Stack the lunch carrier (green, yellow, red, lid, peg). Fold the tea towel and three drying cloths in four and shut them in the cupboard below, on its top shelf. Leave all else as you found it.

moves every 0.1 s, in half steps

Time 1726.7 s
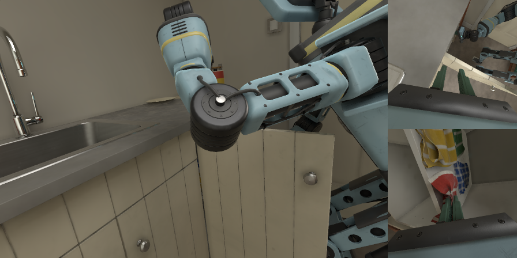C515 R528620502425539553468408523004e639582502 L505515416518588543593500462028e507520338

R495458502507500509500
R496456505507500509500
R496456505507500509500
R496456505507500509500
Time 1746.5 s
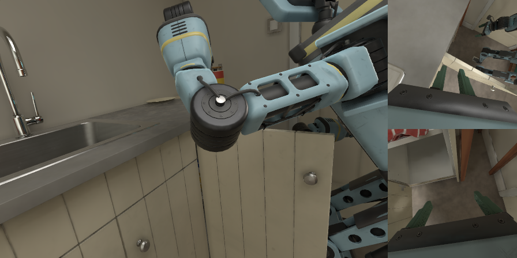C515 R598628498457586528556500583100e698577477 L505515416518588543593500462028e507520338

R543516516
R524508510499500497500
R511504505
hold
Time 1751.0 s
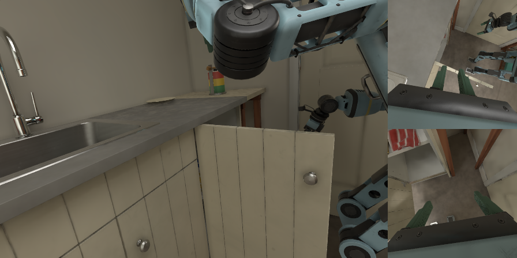C515 R626598496462587531562500578100e720546454 L520487416522588542589500454028e521489336

L508582440506502496500e541516389
L510586437505502498500e550512389
L512590436503502497500e557494387
L512590436505504498500e563474392
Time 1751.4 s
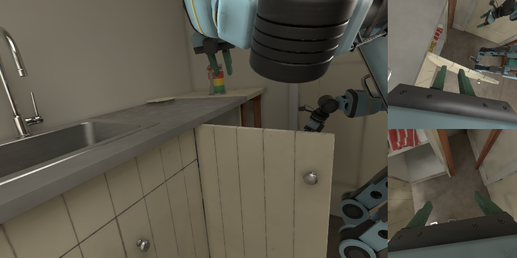C515 R626598496462587530562500578100e720546454 L522506403524586545588500453028e532490312

L514588436505504498500e567450400
L519588441506504496500e562420416
L527592446506504496500e549400441
L537592455506504496500e537408464
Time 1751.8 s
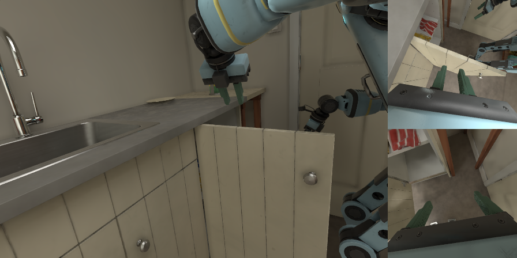C515 R626598496462587531562500578100e720546454 L527525390528583548587500450028e545474294

L544590458507504494500
L545588461509506495500
L544586464508506497500
L539584471506504496500
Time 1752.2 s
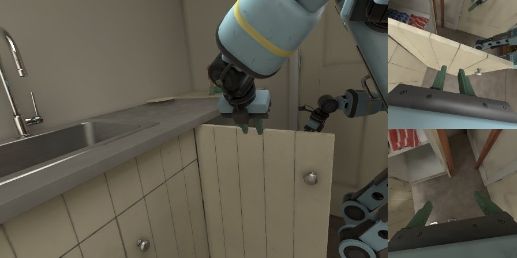C515 R626598496462587531562500578100e720546454 L537545381533579552585500447028e549465291

L531574483
L521562496503502499500
L513556505
L511552511
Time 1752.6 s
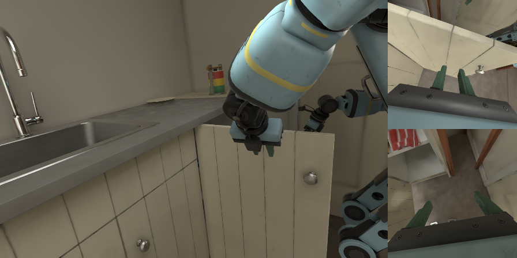C515 R626598496462587531562500578100e720546454 L542560380535577553584500446028e547472292

L509550510
L509550510
L507546509
L507540509
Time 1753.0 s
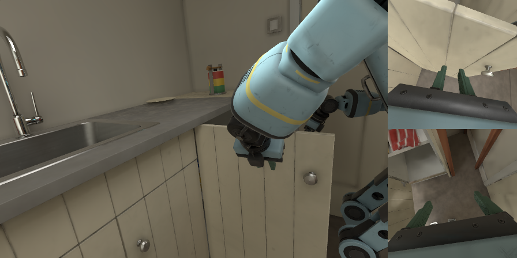C515 R626598496462587531562500578100e720546454 L544570382535577553584500446028e546483293

L504528506
L503516503
hold
hold
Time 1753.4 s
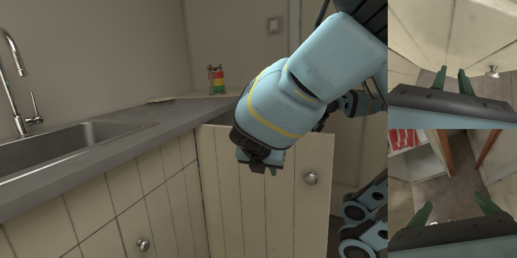C515 R626598496462587531562500578100e720546454 L545575383534577553584500446028e546487294

hold
hold
L501500503
L502502505
L509504510
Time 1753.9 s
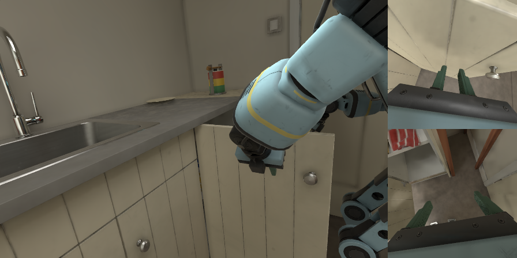C515 R626598496462587531562500578100e720546454 L545575384534577553584500446028e546487294

L513504514
L516506518500498500500
L518508519
L519508521500498500500
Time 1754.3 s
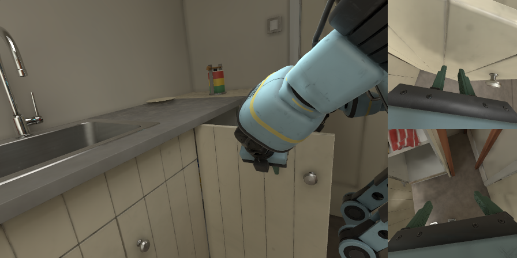C515 R626598496462587531562500578100e720546454 L549576387534577554585500447028e546491295

L519506521500496500500
L520504524500494500500
L522502525500492500500
L525500528501490498500
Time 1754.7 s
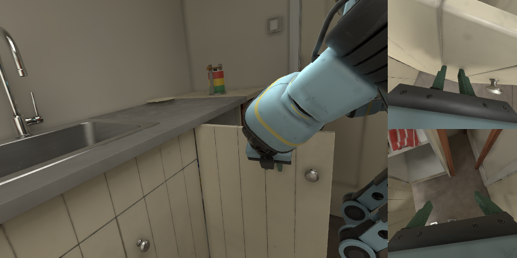C515 R626598496462587531562500578100e720546454 L553577392532577555587500450028e546495296

L524500530503488499500
L525500533503486499503
L526502535503486499500
L527500538503486499500
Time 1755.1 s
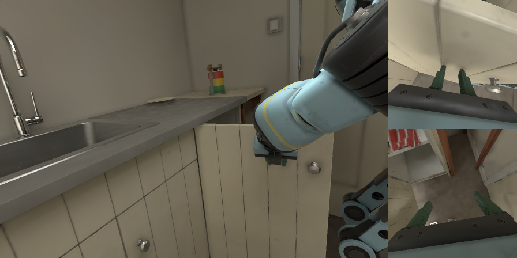C515 R626598496462587531562500578100e720546454 L559577400526576560592500460031e547500298

L527500540501484498500
L524500541501484498500
L523500543502484501500
L521500542502484501500
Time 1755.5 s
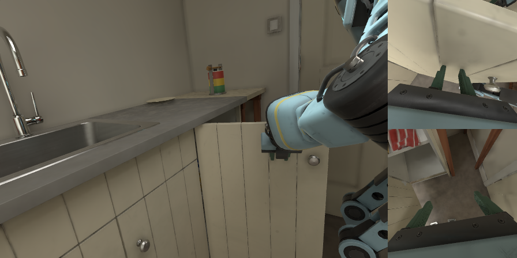C515 R626598496462587531562500578100e720546454 L565577409519575563596500471031e549510301

L519500543503484499500
L518500545503484499500
L517500546503484499500
L515500546503484499500
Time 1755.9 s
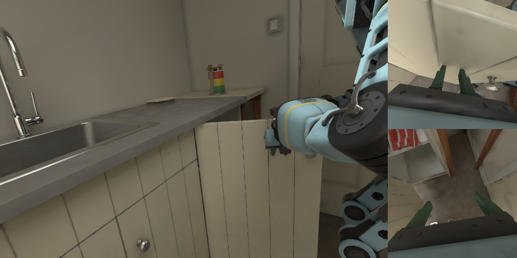C515 R626598496462587531562500578100e720546454 L568577419512574566599500483031e555523306

L513500545502486501500
L511500546502486501500
L509500545503484499500
L509500545503484499500
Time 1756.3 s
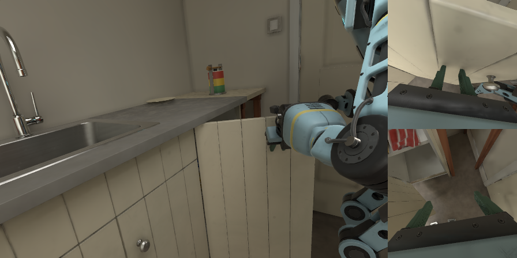C515 R626598496462587531562500578100e720546454 L570577429504573568600500495031e561535314

L508500543502486501500
L505500528
L502500510500496500500
hold
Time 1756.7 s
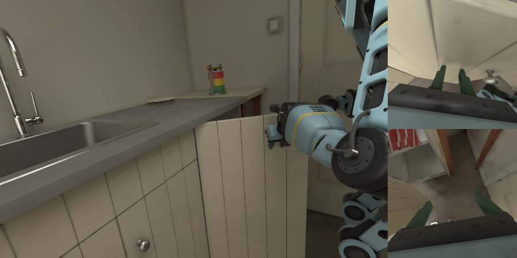C515 R626598496462587531562500578100e720546454 L571577434500573569600500500031e566541320

hold
hold
L502502520500494500500
L502502540503488499500
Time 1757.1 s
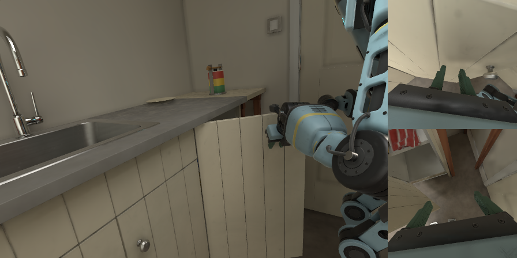C515 R626598496462587531562500578100e720546454 L571577435499573569600500502031e567542321

L503500549503486499500
L499498548502484501500
L498498549504484502500
L498500549502484501500
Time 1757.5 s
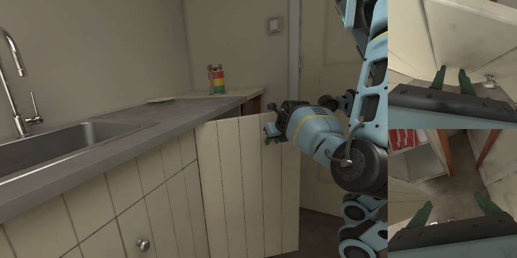C515 R626598496462587531562500578100e720546454 L571577447490571570599500515031e574550332

L495500548502484501500
L493500547502484501500
L491500546502486501500
L491500546502486501500
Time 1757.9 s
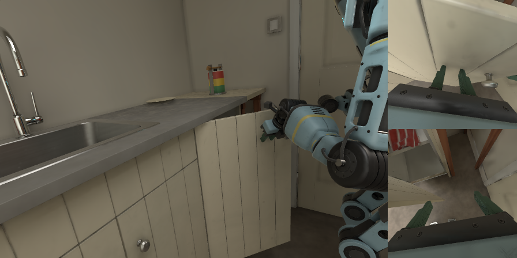C515 R626598496462587531562500578100e720546454 L569577458481570569596500526031e579554343

L489500545502484501500
L487498545504484502500
L485498546504484502500
L483500545502484501500
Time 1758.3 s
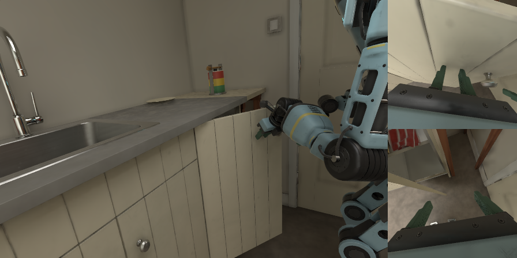C515 R626598496462587531562500578100e720546454 L567577468473569567593500538031e585557354

L483500545502486501500
L482500542502486501500
L481500540502486501500
L482500538502486501500
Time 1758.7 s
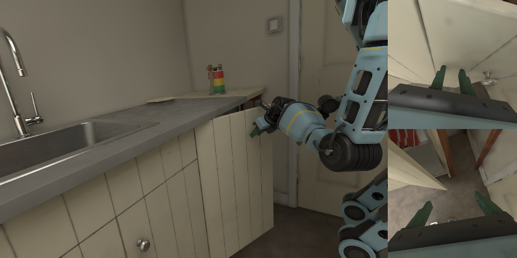C515 R626598496462587531562500578100e720546454 L562577477465568565588500548031e588557365

L480498537502486501500e507490540
L479498534502486501500
L480500533502488501500
L481502529502488501500
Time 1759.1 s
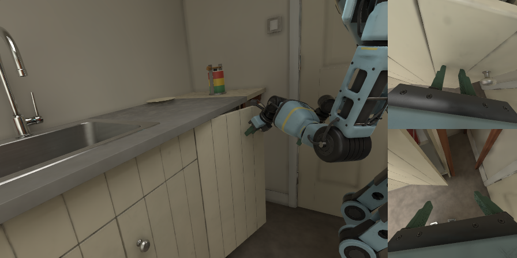C515 R626598496462587531562500578100e720546454 L558577484458567562583500556031e589555374

R500500500 L480500526502488501500
L482500523502490501500
L488498517
L494500508499498502500
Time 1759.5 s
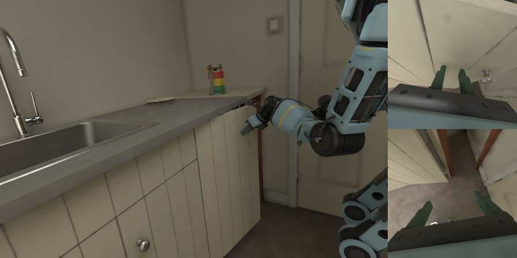C515 R626598496462587531562500578100e720546454 L555577489455566560579500561031e590553380

L498500504500498500500
L500500500
hold
hold
hold
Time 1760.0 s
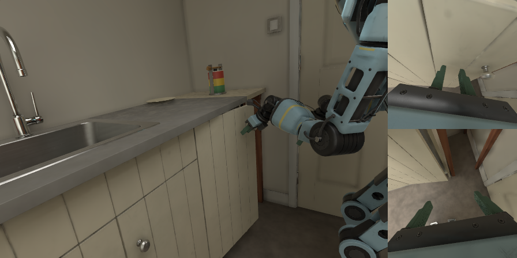C515 R626598496462587531562500578100e720546454 L554577489454566559579500561031e590553381

L497500503
L495500507499498502500
L493500510500496500500
L492500509500496500500
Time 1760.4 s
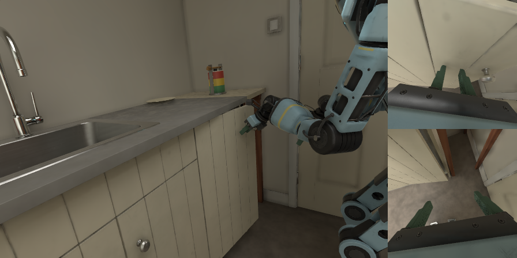C515 R626598496462587531562500578100e720546454 L553577491453566558578500563031e590552383

L492500508502496501500
L492500508502496501500
L492500508500496500500
L492500509500496500500
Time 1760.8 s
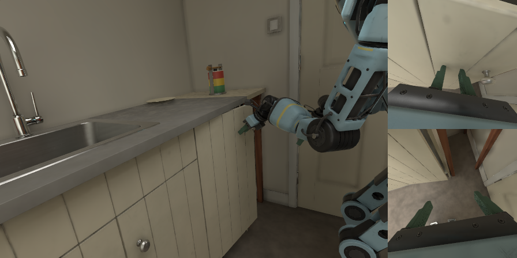C515 R626598496462587531562500578100e720546454 L552577492451566557576500565031e590552385

L492500509500496500500
L492500509500496500500
L492500508500496500500
L492500508502496501500
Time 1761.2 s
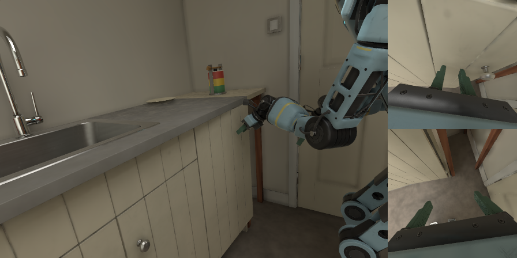C515 R626598496462587531562500578100e720546454 L550577494449565556574500567031e590550388

L492500508
L492500508500496500500
L492498508500496500500
L492498508500496500500
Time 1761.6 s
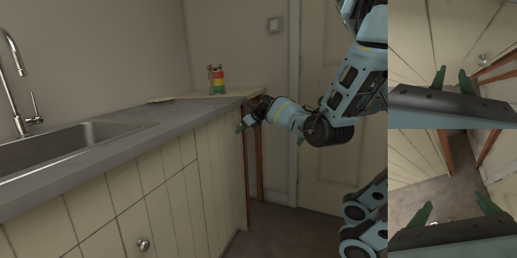C515 R626598496462587531562500578100e720546454 L548577496447565555572500569031e590549390

L492500508
L492500508500496500500e490494509
L491500507e485492509
L490500509499496502500e485492509
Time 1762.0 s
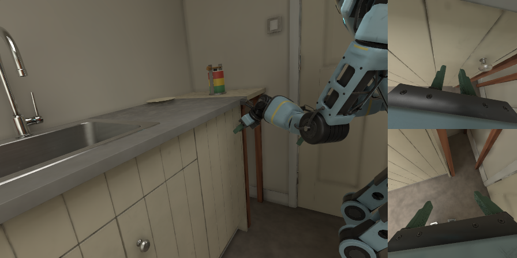C515 R626598496462587531562500578100e720546454 L546577498446565554570500571031e589548392

L492502508501496503500e487494510
L492500508502496501500e490494509
L491498507500496500500e490492509
L491500507500496500500
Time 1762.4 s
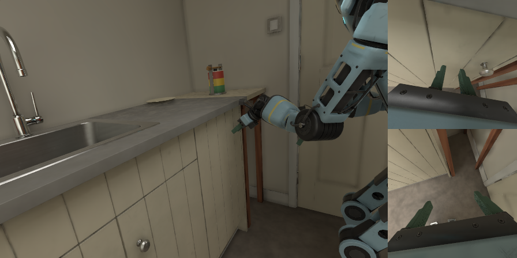C515 R626598496462587531562500578100e720546454 L544577499444564552568500574031e586546394

L491500507500496500500
L492500508500496500500
L492500508500496500500
L491500507500496500500
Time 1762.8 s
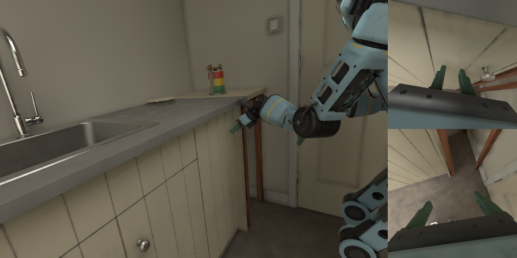C515 R626598496462587531562500578100e720546454 L542577501442564550566500576031e586545397

L491498507500496500500
L494500504
hold
L500500500
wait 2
L499500502
L497500503
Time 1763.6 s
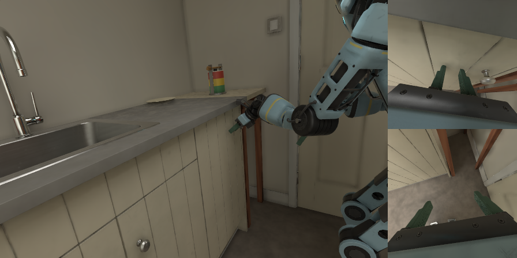C515 R626598496462587531562500578100e720546454 L541577502441564549564500576031e585544399

L494500504
L493502506
L500500500
hold
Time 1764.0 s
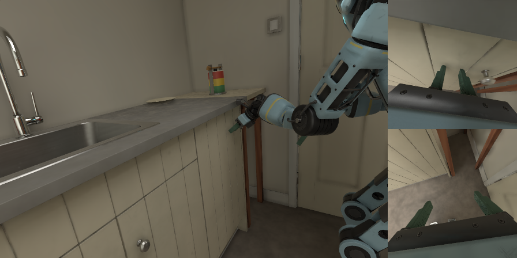C515 R626598496462587531562500578100e720546454 L541577502441564549564500577031e585544399

hold
hold
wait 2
L502500496
L509498489500500500509
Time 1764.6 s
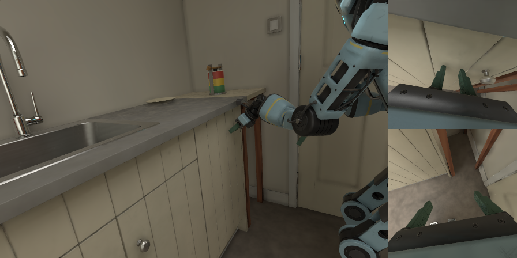C515 R626598496462587531562500578100e720546454 L542577501441564549564500576031e585544398

L521496476
L531492463500500500513
L536492450
L537490444498502499512
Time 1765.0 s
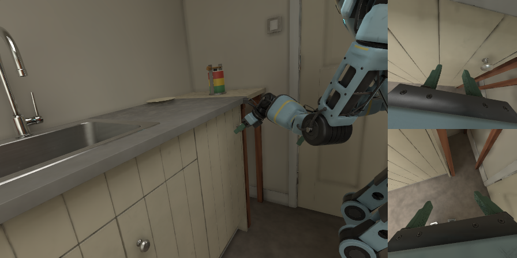C515 R626598496462587531562500578100e720546454 L549575492442565549565500576056e590549391

L527492436496506498500
L515494428497510497513e498524429
L509496423495510496500e487522423
L506494420493512495512
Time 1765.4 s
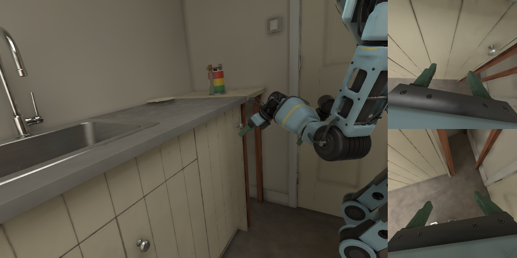C515 R626598496462587531562500578100e720546454 L552574476447568551570501572081e590554376

L504494419493514495500
L501494420495512496512
L502496418496512494500
L504496419494512493512
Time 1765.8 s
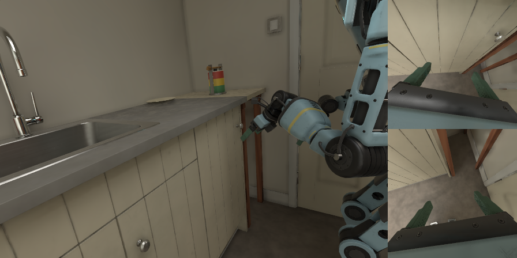C515 R626598496462587531562500578100e720546454 L553572458455572554577500564105e588556358

L504496425493512495500
L503496436495510496500
L502498455496506498500
L501500477498502499500
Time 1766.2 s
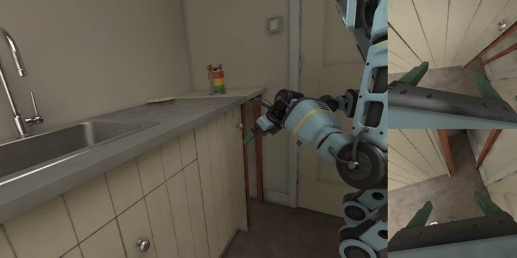C515 R626598496462587531562500578100e720546454 L554571446460574554581500559110e585555344

L501500492
hold
hold
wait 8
L500500500500502500500
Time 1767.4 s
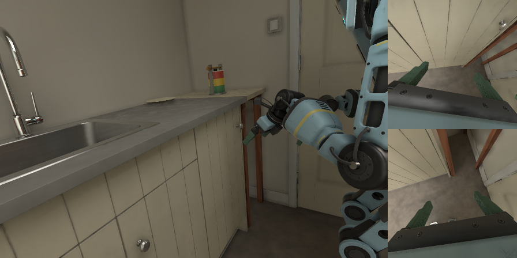C515 R626598496462587531562500578100e720546454 L554571445460574554581500559110e585555343

hold
hold
hold
hold
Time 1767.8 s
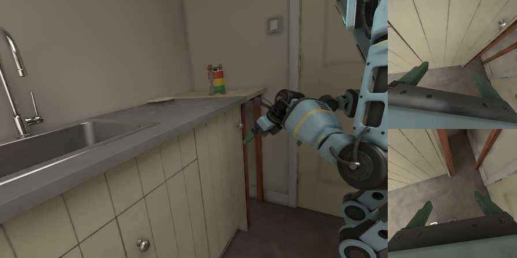C515 R626598496462587531562500578100e720546454 L554571445461574554581500559110e585555343

done
